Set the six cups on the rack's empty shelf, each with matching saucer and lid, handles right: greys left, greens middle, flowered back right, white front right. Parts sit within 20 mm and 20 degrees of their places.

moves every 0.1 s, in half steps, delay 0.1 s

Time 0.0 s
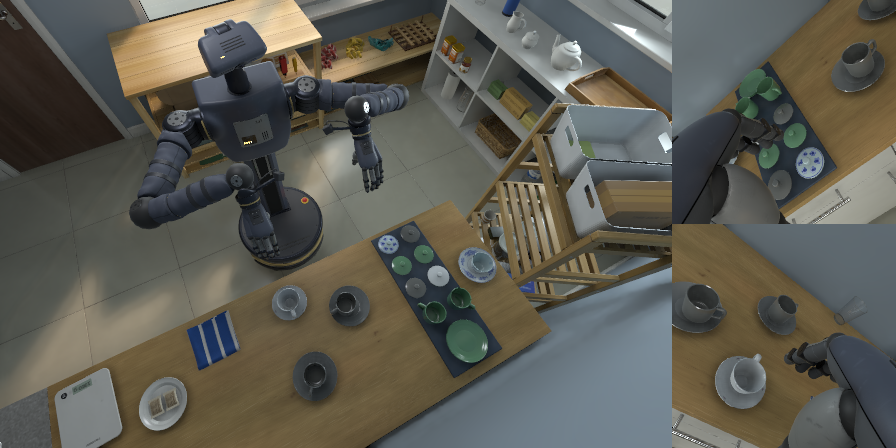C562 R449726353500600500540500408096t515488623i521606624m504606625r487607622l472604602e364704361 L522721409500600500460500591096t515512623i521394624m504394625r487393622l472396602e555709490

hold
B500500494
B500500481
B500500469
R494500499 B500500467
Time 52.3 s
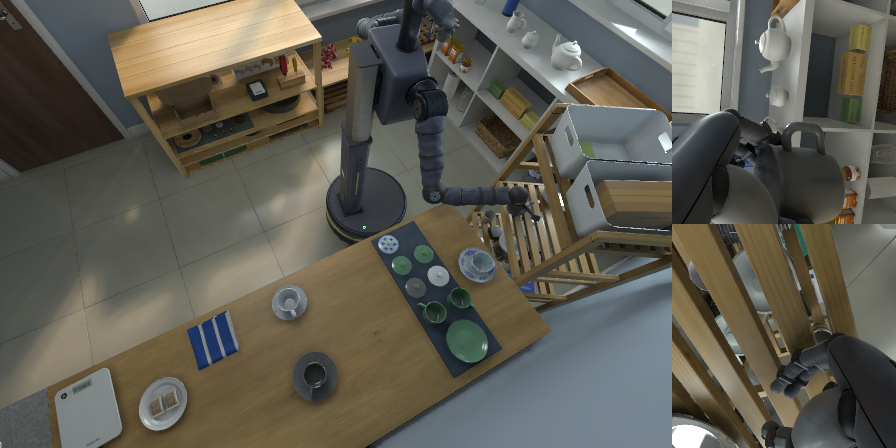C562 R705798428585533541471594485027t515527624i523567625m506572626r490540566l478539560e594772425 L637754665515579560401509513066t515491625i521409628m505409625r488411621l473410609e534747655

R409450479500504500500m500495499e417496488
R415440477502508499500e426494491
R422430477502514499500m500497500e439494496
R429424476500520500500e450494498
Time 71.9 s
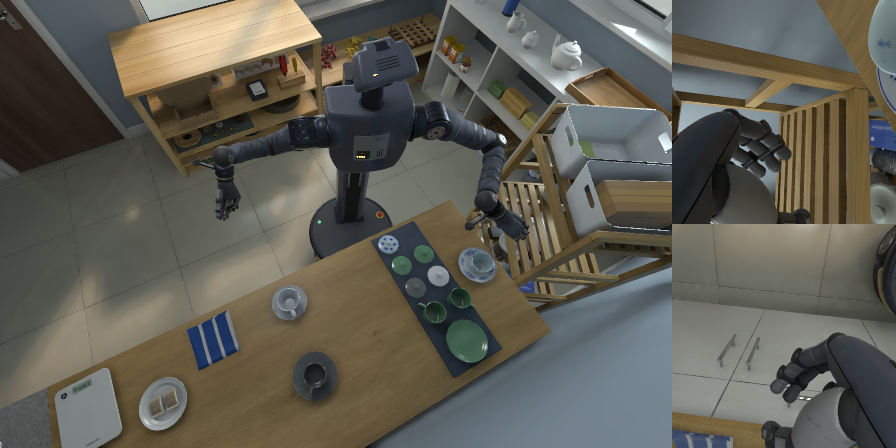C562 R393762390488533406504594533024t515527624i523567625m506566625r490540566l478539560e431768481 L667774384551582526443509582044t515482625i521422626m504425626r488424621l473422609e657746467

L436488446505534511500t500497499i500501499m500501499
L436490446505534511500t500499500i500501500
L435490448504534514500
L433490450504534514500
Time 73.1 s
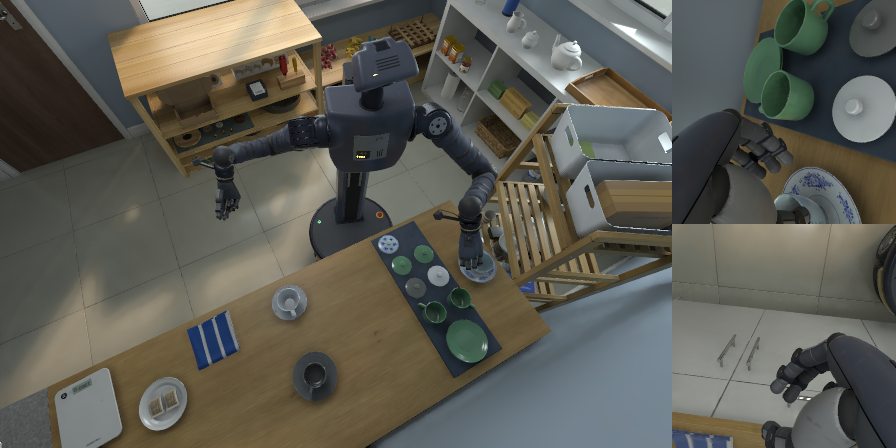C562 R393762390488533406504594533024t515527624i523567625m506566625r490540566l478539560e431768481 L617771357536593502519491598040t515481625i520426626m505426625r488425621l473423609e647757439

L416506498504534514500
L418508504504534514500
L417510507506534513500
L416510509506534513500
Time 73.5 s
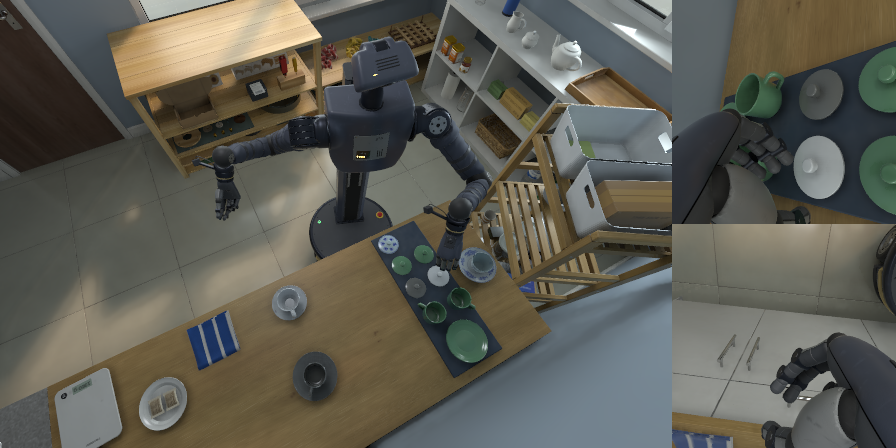C562 R393762390488533406504594533024t515527624i523567625m506566625r490540566l478539560e431768481 L598773356526596497545490589040t515481625i520426626m505426625r488425621l473423609e642761433

L419510513506534513500
L422510518506532513500
L426510529506532513500
L432510542506532513500
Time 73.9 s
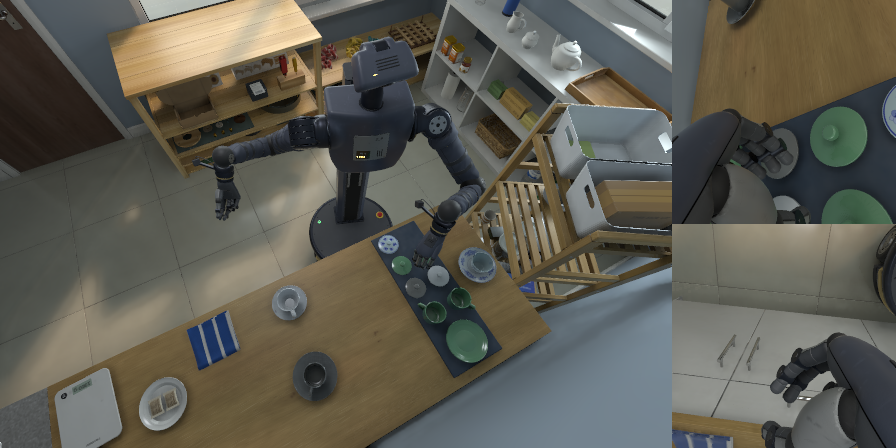C562 R393762390488533406504594533024t515527624i523567625m506566625r490540566l478539560e431768481 L577776361515599496569492572040t515481625i520426626m505426625r488425621l473423609e635765429

L436512552505532511500
L437512553505530511500
L437512553506530513500
L437510551506530513500
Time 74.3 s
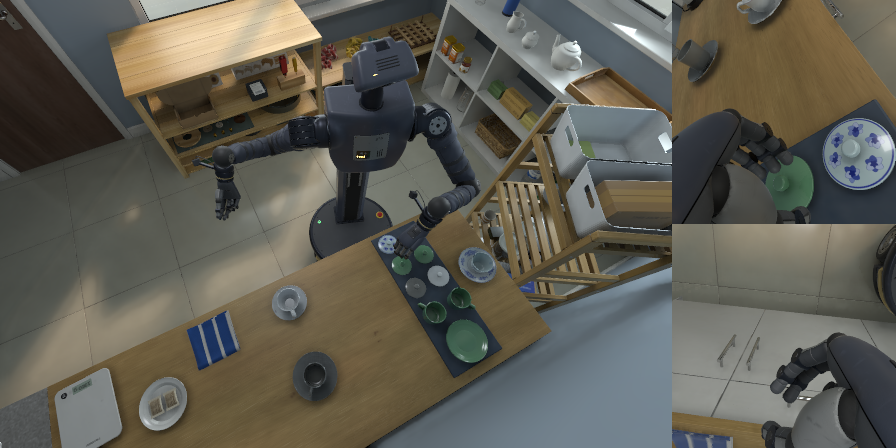C562 R393762390488533406504594533024t515527624i523567625m506566625r490540566l478539560e431768481 L564778371507600497583496555040t515481625i520426626m505426625r488425621l473423609e633767430

L450508541504524510500
L466506528503518508500
L482504516
hold
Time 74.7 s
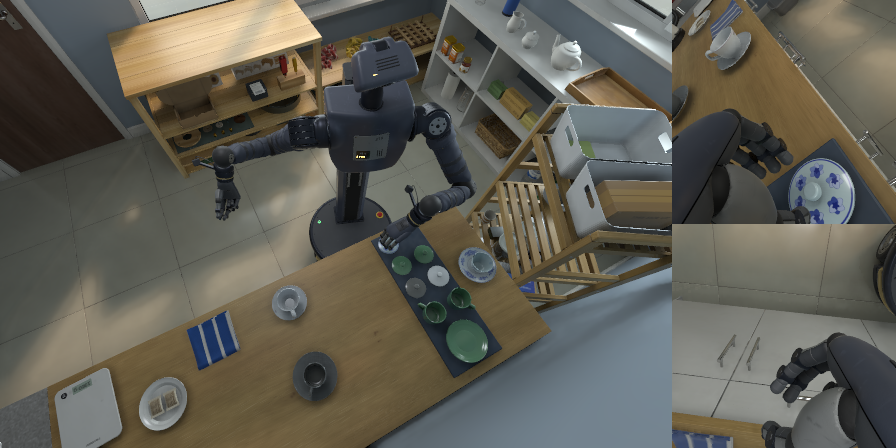C562 R393762390488533406504594533024t515527624i523567625m506566625r490540566l478539560e431768481 L554780379500600499591501540040t515481625i520426626m505426625r488425621l473423609e630771431

hold
hold
hold
L500510500
L500522500502502499500
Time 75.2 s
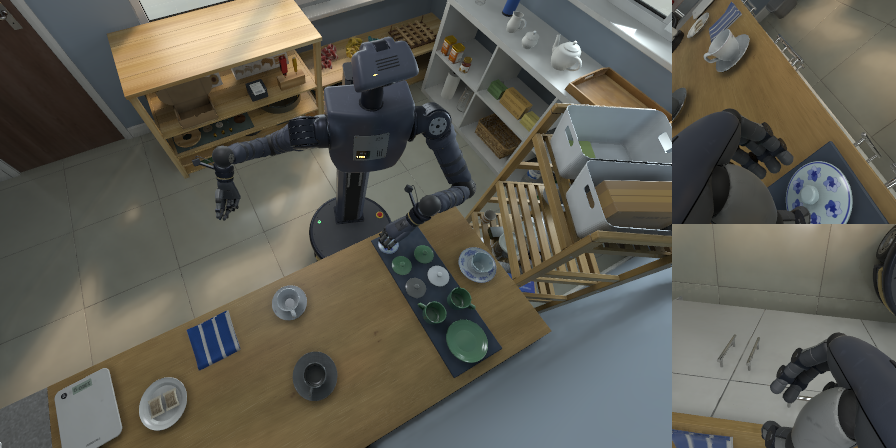C562 R393762390488533406504594533024t515527624i523567625m506566625r490540566l478539560e431768481 L554780379499600499591501541040t515481625i520426626m505426625r488425621l473423609e630771431

L502536499
L502544499
L500538500
L500526500
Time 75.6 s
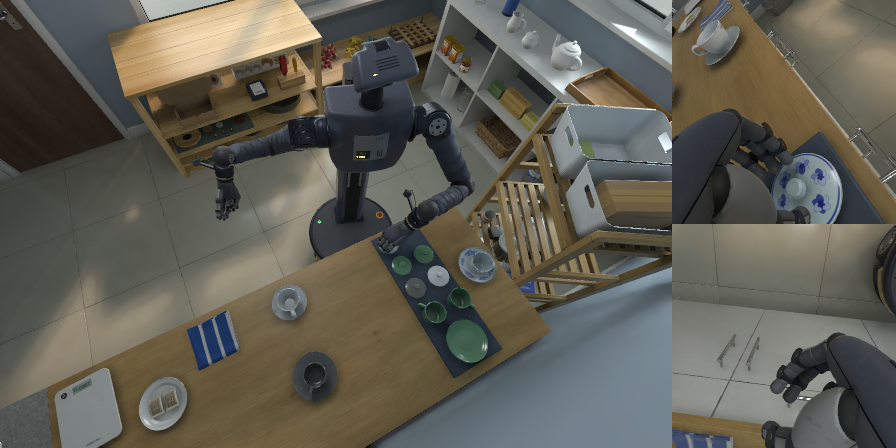C562 R393762390488533406504594533024t515527624i523567625m506566625r490540566l478539560e431768481 L554788379500600500592500540040t515481625i520426626m505426625r488425621l473423609e630772435

L501514502
L500504500
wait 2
Lt500495500i501505500m499503501r500504500l500504500
Lt500494500i501506500m499504501r500505500
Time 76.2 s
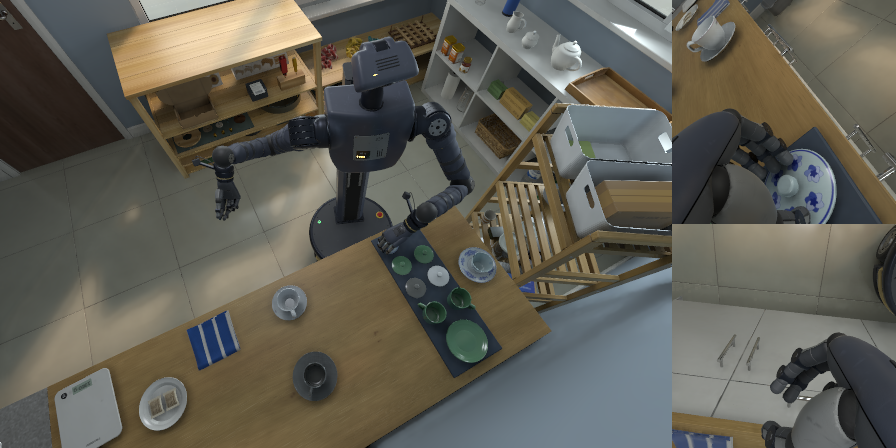C562 R393762390488533406504594533024t515527624i523567625m506566625r490540566l478539560e431768481 L554791379500600500592500540040t515481625i520426626m505426625r488425621l473423609e630772437

Lt500494500i500507500m500504501r500505500l500505500
Lt500495500i500507500m500506500r500505500l500505500
Lt500495500i500507500m500506500r500505500l500505500
Lt500495500i500507500m500506500r500505500l500505500
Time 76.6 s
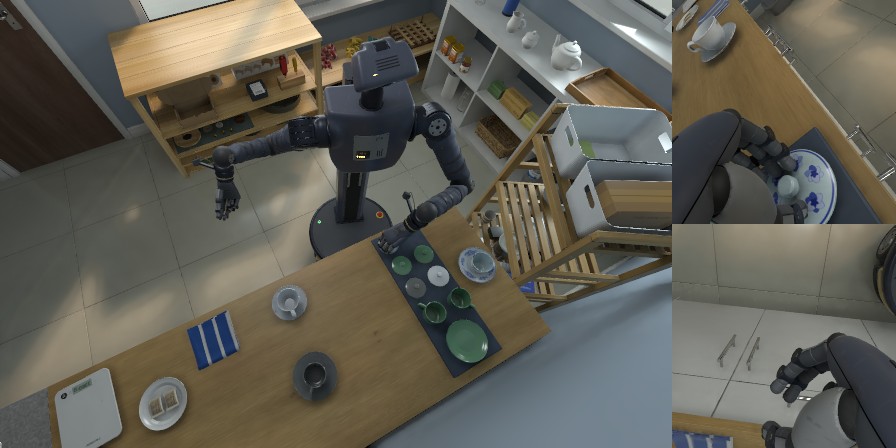C562 R393762390488533406504594533024t515527624i523567625m506566625r490540566l478539560e431768481 L554791379500600500592500540027t515475625i521434626m504431626r488431621l473429609e630772437

Lt500495500i500507500m500506500r500505500l500505500
Lt500495499i500507499m500506499r500505500l500505500
Lt500494499i500508499m500506499r500505500l500505500
Lt500499500i500502499m500506500r500505500l500505500
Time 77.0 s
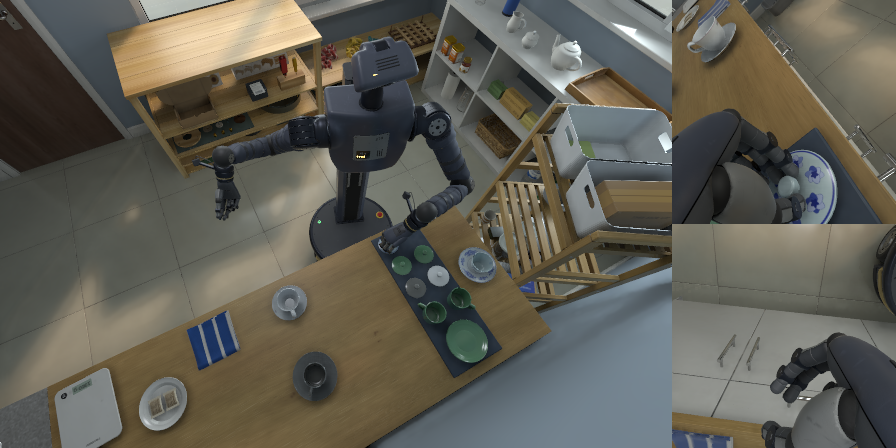C562 R393762390488533406504594533024t515527624i523567625m506566625r490540566l478539560e431768481 L554790379500600500592500540013t515469625i521441626m504440625r488438621l472436609e630772437

Lm500505500r500505500l500505500
Lt500495498i499505498m500500499r500508500l500508500
L503502501t501488497i499508498m500500499
Lt501483495i499510497m501502498
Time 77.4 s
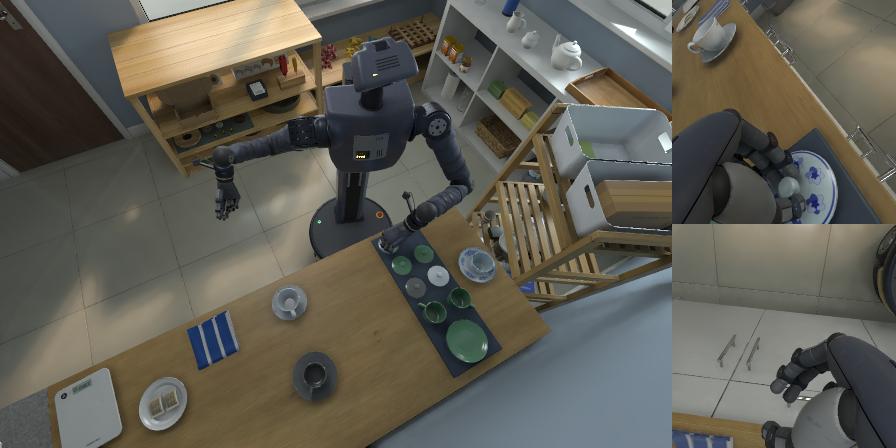C562 R393762390488533406504594533024t515527624i523567625m506566625r490540566l478539560e431768481 L554790379500600500592500540012t515470625i521442626m504442626r488444622l472442609e630772437

Lt501486496
Lt501486495m500504498
Li499510496
Lm500504498
hold
L502498499
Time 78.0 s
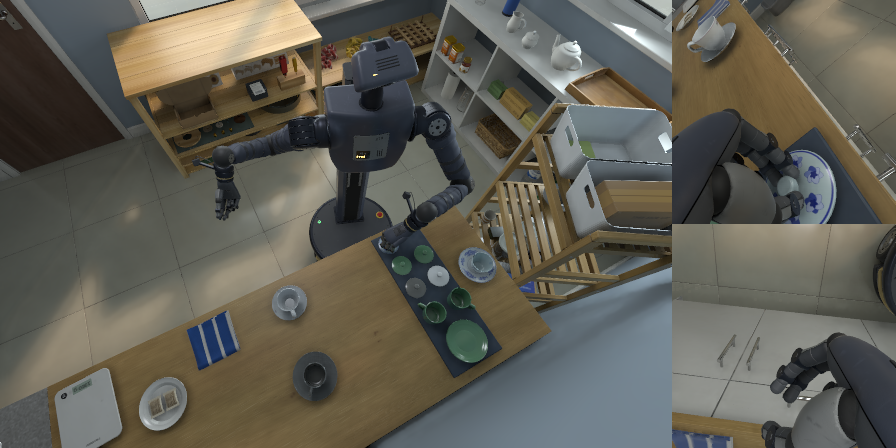C562 R393762390488533406504594533024t515527624i523567625m506566625r490540566l478539560e431768481 L554791379500600500592500540010t515467624i521443626m504441625r488448621l472447609e630772437

L502482499
L502462499
L515442493500498500500
L535434488502496499500e514480473
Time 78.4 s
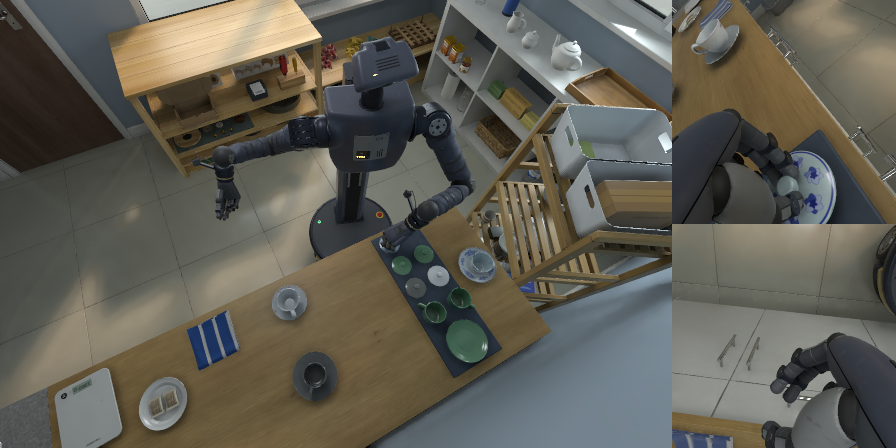C562 R393762390488533406504594533024t515527624i523567625m506566625r490540566l478539560e431768481 L555785379500600500592500540010t515467624i521443626m504441625r488448621l472447609e631770433

L561446481502494499500
L584466472500492500500
L598482468500492500500t501488497i500507498m501506498
L599490467500492500500
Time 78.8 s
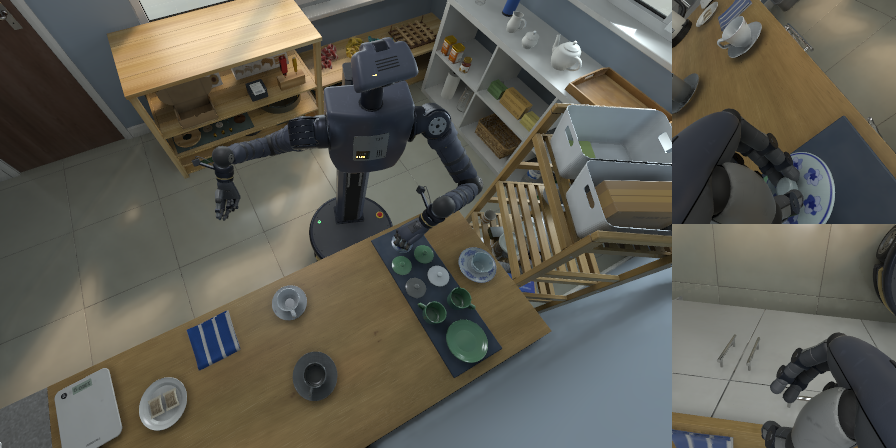C562 R393762390488533406504594533024t515527624i523567625m506566625r490540566l478539560e431768481 L570775374500600500589500545008t515466624i521444625m504440625r488448621l472447609e640764434

L599492467500490500500
L598492465499490498500t501487496i499508498m500508497r500501500l500501500
L598492465499492498500
L599492467500492500500e522478512
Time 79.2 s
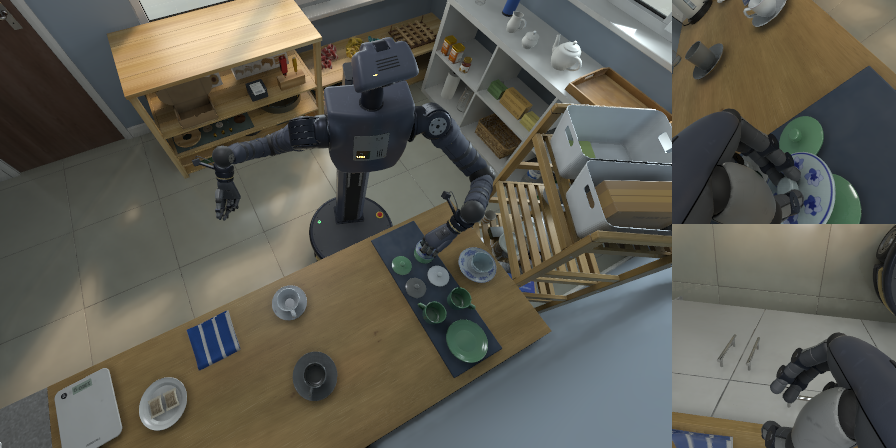C562 R393762390488533406504594533024t515527624i523567625m506566625r490540566l478539560e431768481 L589773367500600500586500550008t515466624i522445626m504440626r488449622l472447609e646758439

L601492466500492500500e516480507
L599492467500492500500
L599492467499492498500
L599492467501492497500
